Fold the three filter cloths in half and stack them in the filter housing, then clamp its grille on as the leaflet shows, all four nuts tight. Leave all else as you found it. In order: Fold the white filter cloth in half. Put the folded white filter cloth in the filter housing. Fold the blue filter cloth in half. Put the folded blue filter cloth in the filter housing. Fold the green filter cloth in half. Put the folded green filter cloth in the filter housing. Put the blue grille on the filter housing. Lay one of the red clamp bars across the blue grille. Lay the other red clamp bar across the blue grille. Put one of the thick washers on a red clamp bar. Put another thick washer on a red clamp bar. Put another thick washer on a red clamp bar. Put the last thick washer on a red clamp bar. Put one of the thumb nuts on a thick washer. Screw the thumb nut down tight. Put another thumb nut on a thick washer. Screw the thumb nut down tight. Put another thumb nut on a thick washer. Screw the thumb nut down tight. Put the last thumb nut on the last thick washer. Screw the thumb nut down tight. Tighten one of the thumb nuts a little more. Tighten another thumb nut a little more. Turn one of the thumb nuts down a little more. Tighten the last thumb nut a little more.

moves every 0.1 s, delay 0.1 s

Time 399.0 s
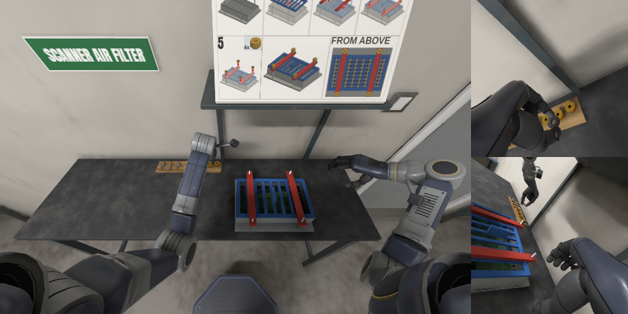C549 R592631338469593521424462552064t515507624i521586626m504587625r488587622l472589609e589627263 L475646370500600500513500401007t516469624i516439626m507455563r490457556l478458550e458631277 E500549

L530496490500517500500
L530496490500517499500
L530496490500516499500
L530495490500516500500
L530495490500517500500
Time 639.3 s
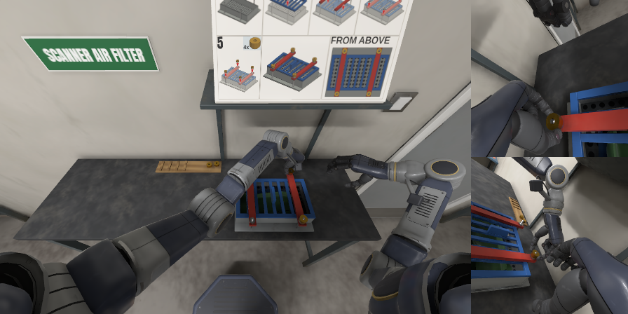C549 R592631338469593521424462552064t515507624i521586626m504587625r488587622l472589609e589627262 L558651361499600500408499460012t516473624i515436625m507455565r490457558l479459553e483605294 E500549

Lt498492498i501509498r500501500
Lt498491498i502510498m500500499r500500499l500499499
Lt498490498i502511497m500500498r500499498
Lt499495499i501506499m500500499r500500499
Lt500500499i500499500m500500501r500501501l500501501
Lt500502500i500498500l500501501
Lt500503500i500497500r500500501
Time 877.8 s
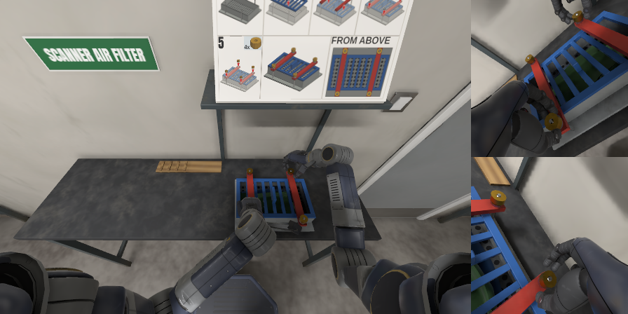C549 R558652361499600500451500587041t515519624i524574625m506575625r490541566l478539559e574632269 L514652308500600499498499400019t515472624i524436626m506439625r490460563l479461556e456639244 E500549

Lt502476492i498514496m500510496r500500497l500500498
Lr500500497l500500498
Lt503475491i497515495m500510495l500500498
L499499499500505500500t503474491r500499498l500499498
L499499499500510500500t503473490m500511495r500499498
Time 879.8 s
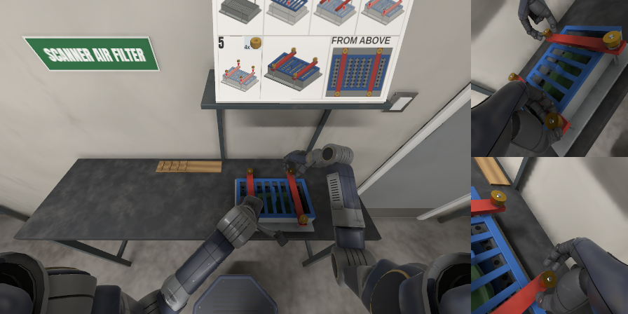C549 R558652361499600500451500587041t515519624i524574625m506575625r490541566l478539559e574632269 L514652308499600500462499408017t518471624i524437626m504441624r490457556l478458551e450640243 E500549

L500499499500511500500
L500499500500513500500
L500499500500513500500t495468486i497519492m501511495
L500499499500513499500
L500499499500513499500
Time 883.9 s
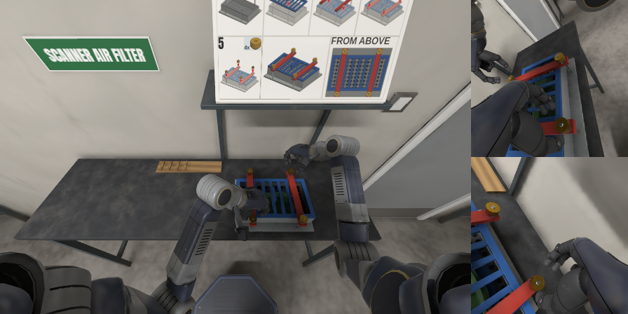C549 R558643361500600500452500588041t515519624i524574625m506575625r490541566l478539559e576630273 L514643308499600500408499461042t516482624i524425625m506424625r490460566l479461559e460638248 E500549

R499499499
R499499497 L498500499
R499499488500498500500 L494499499500498500500
R500498479500495500500 L489498500500495499500
R500498475500494500500 L487497501501494499500
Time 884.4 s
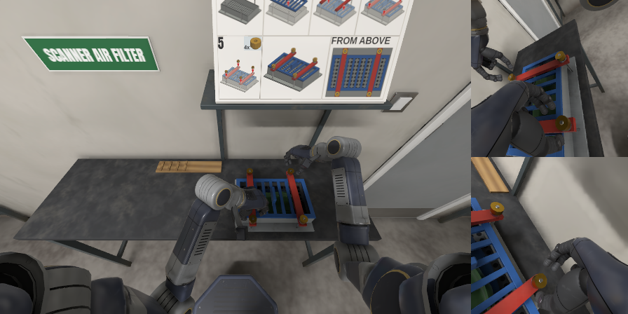C549 R558643358500600500450500587041t515519624i524574625m506575625r490541566l478539559e576630271 L512643308499600499409499459042t516482624i524425625m506424625r490460566l479461559e459638248 E500549

R499498474500495500500 L488497501501494500500
R498498475500495500500 L488497501500494500500
R499498475500495500500 L488497501500495500500
R500499475500494500500 L488497501500495500500
R500499475500494500500 L488497501500494500500
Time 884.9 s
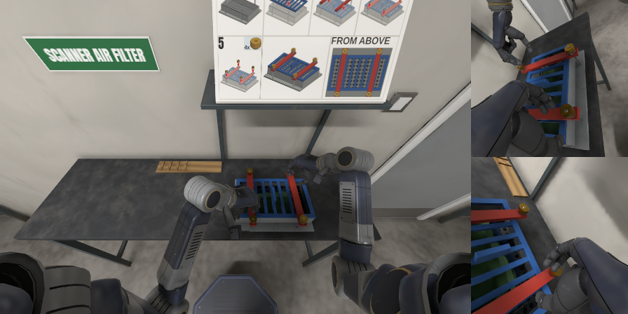C549 R558642345500600501442499581041t515519624i524574625m506575625r490541566l478539559e573634263 L506642310500600500414500449042t516482624i524425625m506424625r490460566l479461559e456639246 E500549

R499498475499495500500 L487498501500494500500
R499499475499495500500 L487497501500494500500
R499500477500496500500 L483496502500493500500
R499500479500496500500 L479495503500491500500
R499500479499497499500 L478494503500491500500
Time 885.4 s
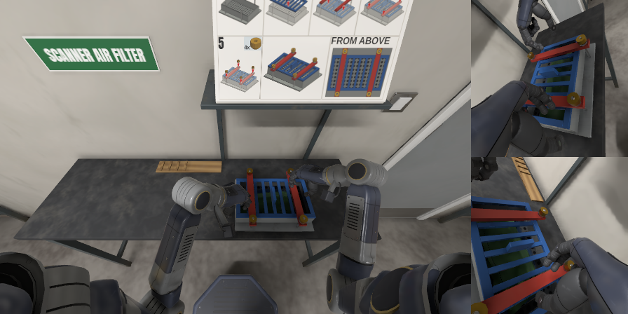C549 R559642331500600501434499575041t515519624i524574625m506575625r490541566l478539559e567637254 L497640311500600500422500437042t516482624i524425625m506424625r490460566l479461559e453640245 E500549

R499501479499497500500 L478494503501491500500
R500501480500497500500 L478494503500490500500
R500501480500497500500 L477494503500490500500
R499501479500497500500 L478494503500491500500
R499501479500496500500 L478494503500491500500
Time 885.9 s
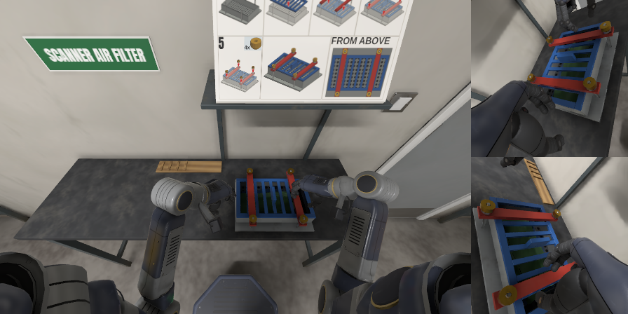C549 R559643321500600500430500571041t515519624i524574625m506575625r490541566l478539559e562639249 L486637313500600500434500425042t516482624i524425625m506424625r490460566l479461559e451640244 E500549

R499500479499497500500 L478494503500491500500
R500500480499497500500 L478494503500490501500
R500501480500497500500 L478494502500490501500
R499501481500497500500 L479494502500491500500
R500500487 L487497501500495500500
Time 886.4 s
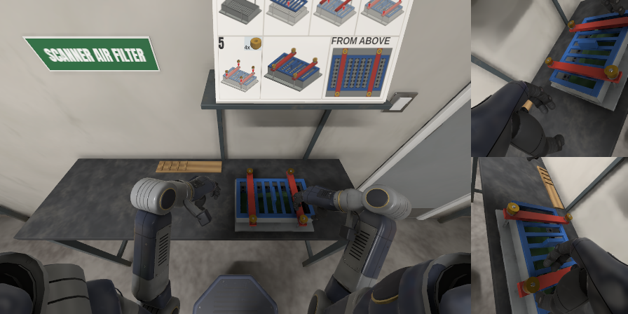C549 R559643311500600501426499567041t515519624i524574625m506575625r490541566l478539559e555640244 L474634315500600500448500415042t516482624i524425625m506424625r490460566l479461559e452640244 E500549

R500500495 L496499500
hold
hold
L500499499
hold
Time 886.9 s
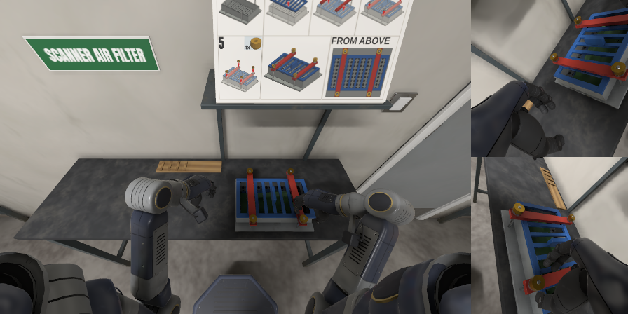C549 R559644309500600500425500567041t515519624i524574625m506575625r490541566l478539559e552640243 L472633315500600500450500413042t516482624i524425625m506424625r490460566l479461559e452640244 E500549

R499500499500497500500
R499503499500492500500
R500505499500489500500
R500505499500489500500
R500504499500489500500
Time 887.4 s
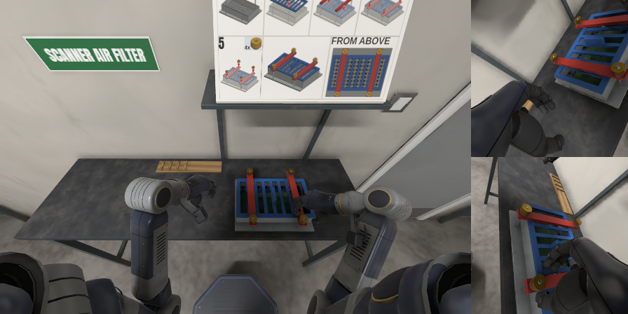C549 R559645309500600500417500555041t515519624i524574625m506575625r490541566l478539559e555640244 L472633315500600500450500413042t516482624i524425625m506424625r490460566l479461559e452640245 E500549

R499504499500488500500e515500501
R499505499500489500500e515499499
R501506498500492500500e508499498
R500507499500494500500e503500499
R499507499500494500500e502500499
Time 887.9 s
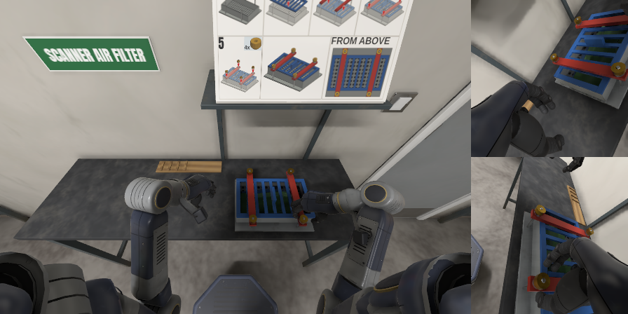C549 R559649309500600500408500540041t515519624i524574625m506575625r490541566l478539559e560639244 L472633315500600500450500413042t516482624i524425625m506424625r490460566l479461559e452640245 E500549

R499507499500494500500e503500500
R500506499500494500500e503500500
R500505499500496500500e502500500
Re501500499
hold
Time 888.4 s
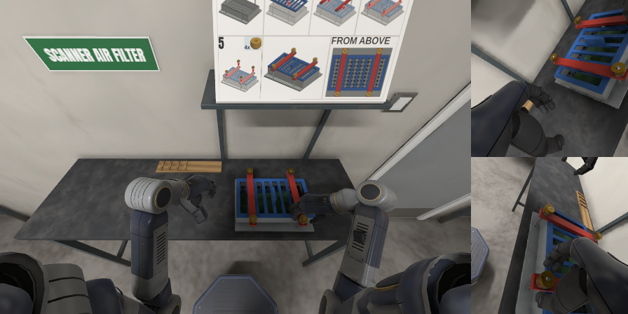C549 R559652308500600500405500532041t515519624i524574625m506575625r490541566l478539559e561639244 L472633315500600500450500413042t516482624i524425625m506424625r490460566l479461559e452640245 E500549

hold
Rt500504500i500496500m501497500
Ri500495500m501496500
Rt500504500i500495500
Rt500503500i500495500m500496500
Rt500503500i500495500m500496500
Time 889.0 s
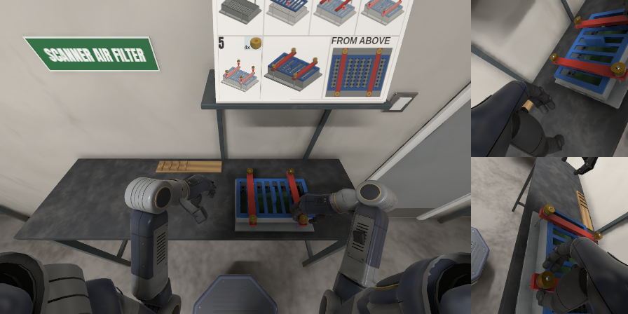C549 R559652308500600500405500532033t515522624i524570625m507571625r490541566l478539559e561639244 L472633315500600500450500413042t516482624i524425625m506424625r490460566l479461559e452640245 E500549

Rt500503500i500495500m500496500
Rt500503500i500495500m500496500
Rt500503500i500495500m500496500
Rt500504500i500497500m500496500
Rt500499500i500500499m500496500
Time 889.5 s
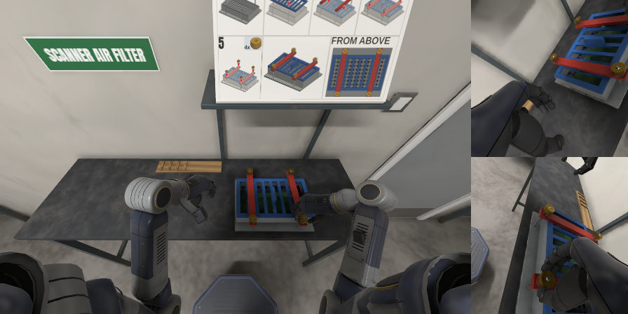C549 R559652308500600500405500532022t515526624i524563626m507564625r490541566l478539559e561639244 L472633315500600500450500413042t516482624i524425625m506424625r490460566l479461559e453640245 E500549

Rt501511497i499493498m499496498r500500499l500500499
Rt502523493i498488496m499491496r500500497l501500497
Rt502523492i498488496
Rt502523493i498488496m500490496r500500497l501501497
Rm500489496r500500497
R499499500l500500498
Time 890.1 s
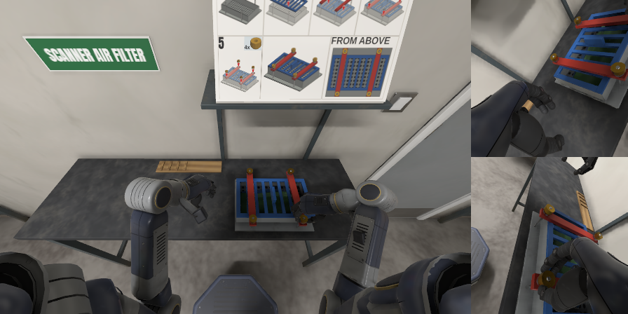C549 R559652308500600500405500532018t515529624i524561625m506564625r490541562l479540556e561639244 L472633315500600500450500413042t516482624i524425625m506424625r490460566l479461559e452640245 E500549

Rr500500497l500500498
hold
Rt502526491i497486496m499488495r500501497l500501498
Rt502523492i497488496m499490495l500501498
Rt502524491i497487495m499489495
Rt503528490i497486495m499488495r499501498l500501499
Rt503531488i497484494m500486494l500501499
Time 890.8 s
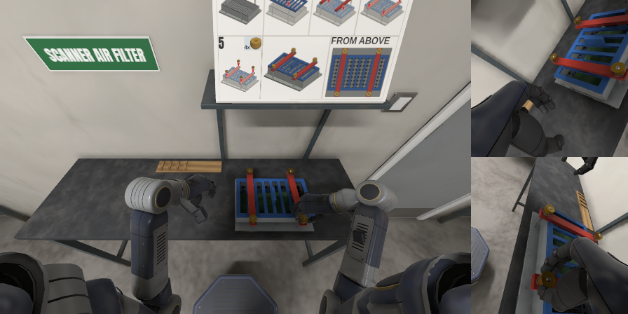C549 R559652309500600499405500532018t515529624i524561625m506563625r490542556l478542552e561639244 L472633316500600500450500413042t516482624i524425625m506424625r490460566l479461559e452640245 E500549

Rt503532487r500501499
Rr500501499
Rm499486493
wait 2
R500500500501503500500
R500499500501507500500
R500499500500509500500
R500500500500509500500
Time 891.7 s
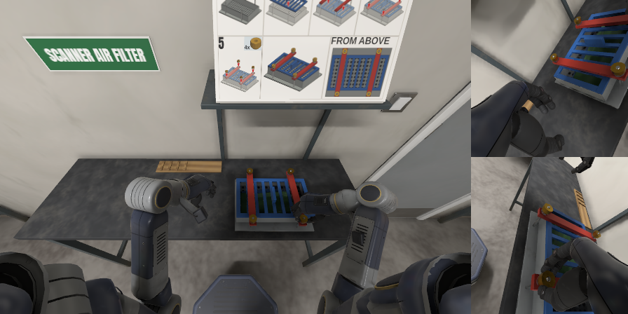C549 R559652309500600500407500536018t515529624i523561625m507563625r490543556l478542551e559639244 L472633316500600500450500413042t516482624i524425625m506424625r490460566l479461559e452640245 E500549

R500500500500509499500
R500499500501509499500
R500499501501509500500
R500499501500509500500
R500499501500509500500
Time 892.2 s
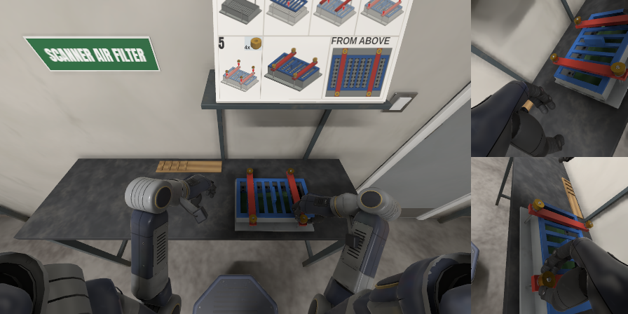C549 R559652309500600500414500551018t513529624i523560625m507563625r490543556l478542551e553640242 L472633316500600500450500413042t516482624i524425625m506424625r490460566l479461559e453640245 E500549

R500500501500509500500
R500499500501507500500
R500499500501505499500t506532487m498485493
R500500501500504499500
R500499501500503500500
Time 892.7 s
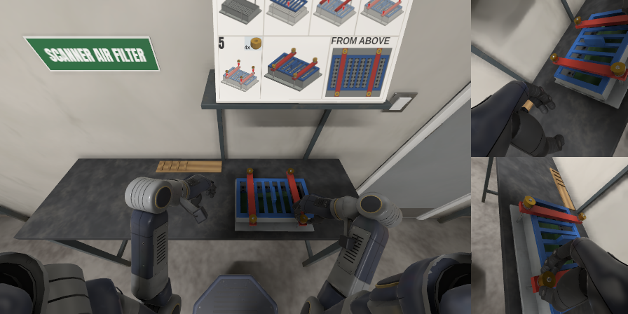C549 R559652309500600500421500562018t513529624i523560625m507563625r490543556l478542551e548640241 L472633316500600500450500413042t516482624i524425625m506424625r490460566l479461559e453640245 E500549

R501499501501503500500
R501499501501504500500
R500499500500506500500
R500499500500508500500
R500499501500507499500
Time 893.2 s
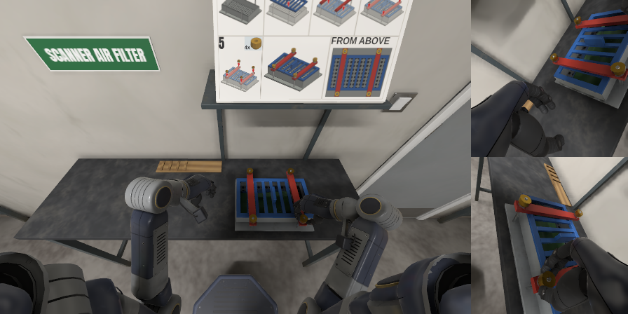C549 R559652309500600499427500568017t513529624i523560625m505563625r490543556l478542551e545639240 L472633316500600500450500413042t516482624i524425625m506424625r490460566l479461559e453640245 E500549

R500499501501504499500
R500499500501503500500
R501499500500504500500
R501499501500504500500t507532486
R501499501501503500500
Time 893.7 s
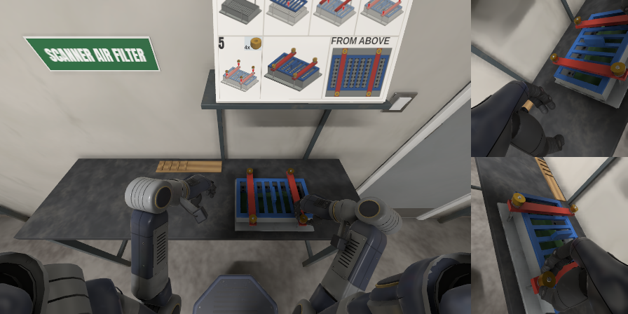C549 R559652309500600499431500573017t513529624i523560625m505563625r490543556l478542551e543639239 L472633316500600500450500413042t516482624i524425625m506424625r490460566l479461559e453640245 E500549

hold
R500499500500501499500
hold
hold
R500499500501504500500
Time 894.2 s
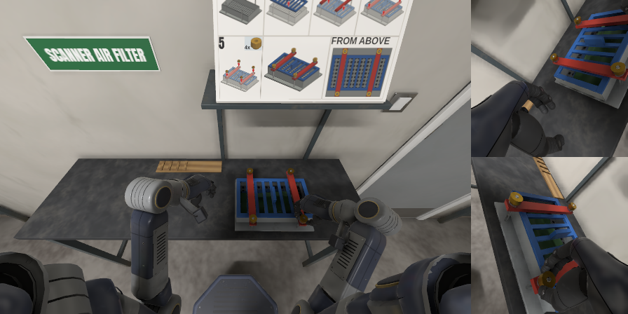C549 R559652309500600499433501575017t514529624i523560625m505563625r490543556l478542551e542639239 L472633316500600500450500413042t516482624i524425625m506424625r490460566l479461559e453640245 E500549

R500499500501508500500
R500499501500509500500
R500499501500509500500
R500499501500509500500
R500499500500510499500
